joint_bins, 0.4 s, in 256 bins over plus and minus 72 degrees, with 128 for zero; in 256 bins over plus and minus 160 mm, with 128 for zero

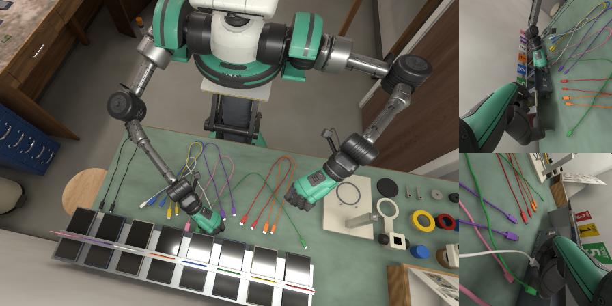R joints 70 25 -81 78 71 -38 -44, 594 19 36, 45 -2 -89, 8 100 2, 4, tips 17 33 106, 18 60 108, 6 45 63, -10 43 56, -21 42 50. L joints 88 85 -76 119 97 -54 -40, 478 285 233, 34 16 -93, -42 91 0, 14, tips 17 -26 106, 17 -67 108, 7 -44 74, -10 -40 66, -22 -39 60. Torso joints 265. Base. Camera 671 111 909, -41 -9 -91, -20 98 0

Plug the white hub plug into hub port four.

127 129 128 131 124 131 130 0 130 134 123 130 122 123 128 128 128 128 128 128 128 128 128 128 128 128 128 128 128 128 38 128 128 128 128 128 128 128 128 128 128 128 128 128 128 128 128 128 128 128
